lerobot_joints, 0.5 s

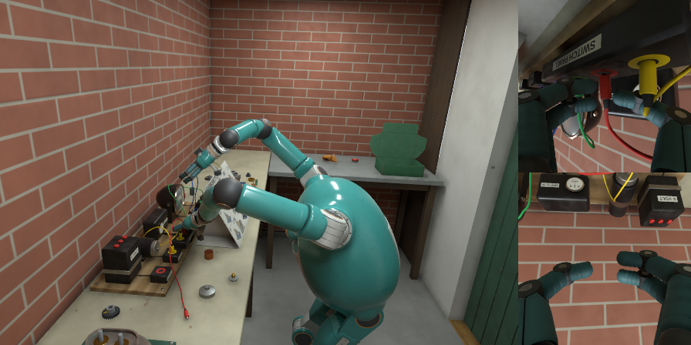R joints 148 49 -92 96 81 -73 -14, 594 -2 328, 74 7 -67, -11 99 -1, 26, tips 0 -22 130, 12 21 131, -12 21 131. L joints 132 39 -120 96 -152 20 -170, 625 -83 72, 58 -56 -59, 71 71 2, 16, tips 0 17 129, 12 -17 131, -12 -15 131. Torso joints 417. Base. Camera 232 1186 752, 6 -95 -31, -100 -7 4
{"right_j1.pos": 148.2, "right_j2.pos": 49.3, "right_j3.pos": -92.0, "right_j4.pos": 96.0, "right_j5.pos": 81.5, "right_j6.pos": -73.2, "right_j7.pos": -14.4, "right_grip.pos": 20, "right_thumb_x.pos": 0.0, "right_thumb_y.pos": -21.7, "right_thumb_z.pos": 129.8, "right_index_x.pos": 11.5, "right_index_y.pos": 20.7, "right_index_z.pos": 130.5, "right_middle_x.pos": -11.5, "right_middle_y.pos": 21.0, "right_middle_z.pos": 130.6, "left_j1.pos": 132.5, "left_j2.pos": 38.8, "left_j3.pos": -120.1, "left_j4.pos": 96.2, "left_j5.pos": -151.7, "left_j6.pos": 19.6, "left_j7.pos": -169.6, "left_grip.pos": 13, "left_thumb_x.pos": 0.0, "left_thumb_y.pos": 17.4, "left_thumb_z.pos": 129.3, "left_index_x.pos": 11.5, "left_index_y.pos": -16.7, "left_index_z.pos": 130.6, "left_middle_x.pos": -11.5, "left_middle_y.pos": -15.5, "left_middle_z.pos": 130.7, "t1.pos": 417.1, "forward.pos": 0.0, "left.pos": 0.0, "turn_left.pos": 0.0}

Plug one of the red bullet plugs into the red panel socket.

{"right_j1.pos": 148.1, "right_j2.pos": 49.3, "right_j3.pos": -92.0, "right_j4.pos": 96.0, "right_j5.pos": 81.4, "right_j6.pos": -73.1, "right_j7.pos": -14.3, "right_grip.pos": 20, "right_thumb_x.pos": 0.0, "right_thumb_y.pos": -21.6, "right_thumb_z.pos": 129.8, "right_index_x.pos": 11.5, "right_index_y.pos": 20.3, "right_index_z.pos": 130.7, "right_middle_x.pos": -11.5, "right_middle_y.pos": 21.7, "right_middle_z.pos": 130.2, "left_j1.pos": 132.6, "left_j2.pos": 39.2, "left_j3.pos": -119.6, "left_j4.pos": 96.1, "left_j5.pos": -151.3, "left_j6.pos": 19.3, "left_j7.pos": -169.1, "left_grip.pos": 8, "left_thumb_x.pos": 0.0, "left_thumb_y.pos": 13.2, "left_thumb_z.pos": 129.2, "left_index_x.pos": 11.5, "left_index_y.pos": -11.9, "left_index_z.pos": 130.5, "left_middle_x.pos": -11.5, "left_middle_y.pos": -11.7, "left_middle_z.pos": 130.8, "t1.pos": 417.2, "forward.pos": 0.0, "left.pos": 0.0, "turn_left.pos": 0.0}
